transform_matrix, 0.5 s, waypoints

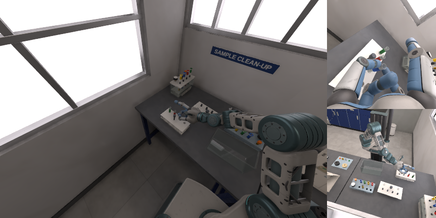R 442 446 126, 7 83 -55, 100 -8 2, 10, tips 0 -14 157, 94 0 158, 0 15 158, 24 0 98. Base. Camera -2 215 733, 49 44 -76, 67 -74 0
matrix: 0.026 0.997 0.073 0.442 0.552 -0.075 0.830 0.446 0.833 0.019 -0.552 0.126; gripper: 0.010; thumb: 0.000 -0.014 0.157; index: 0.094 0.000 0.158; middle: 0.000 0.015 0.158; ring: 0.024 0.000 0.098
base: 0.000 0.000 0.000

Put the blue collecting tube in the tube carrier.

matrix: 0.026 0.997 0.074 0.443 0.552 -0.076 0.830 0.446 0.833 0.019 -0.552 0.097; gripper: 0.000; thumb: 0.000 -0.007 0.154; index: 0.093 0.000 0.157; middle: 0.000 0.001 0.151; ring: 0.023 0.000 0.098
